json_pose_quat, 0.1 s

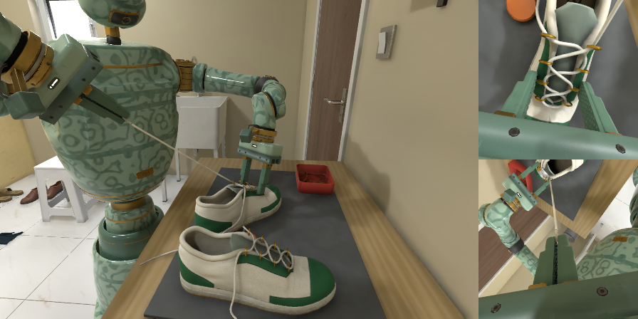R 440 -184 318, -4 78 -62, -44 -57 -69, 2. L 515 100 92, -3 -26 -96, -99 11 0, 52. Base. Camera 871 -385 406, -59 72 -37, 77 64 0
{"right": {"position": [0.440, -0.184, 0.318], "rotation": [0.420, -0.879, 0.192, 0.116], "gripper": 0.002}, "left": {"position": [0.515, 0.100, 0.092], "rotation": [0.099, 0.660, -0.739, 0.090], "gripper": 0.052}, "base": [0.000, 0.000, 0.000]}

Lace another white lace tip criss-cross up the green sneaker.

{"right": {"position": [0.439, -0.191, 0.324], "gripper": 0.000}, "left": {"position": [0.514, 0.099, 0.091], "rotation": [0.099, 0.659, -0.741, 0.090], "gripper": 0.046}}
